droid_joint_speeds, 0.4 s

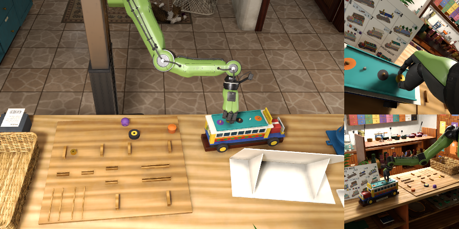R joints 24 38 70 -94 82, 480 -552 166, 0 5 -100, -14 -99 -5, 8, tips 9 30 124, 21 63 126, 6 45 69, -10 42 61. Torso joints 893. Base. Camera 106 -1492 1172, 9 69 -72, 100 -8 4

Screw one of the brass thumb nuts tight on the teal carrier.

[0.00, 0.00, 0.00, 0.00, 0.00, 0.86, -0.020, -0.024, 0.004, 0.012, 0.024, 0.005, 0.000, 0.000, 0.000, 0.000, 0.000, 0.000, 0.000, 0.000, 0.000, 0.000]
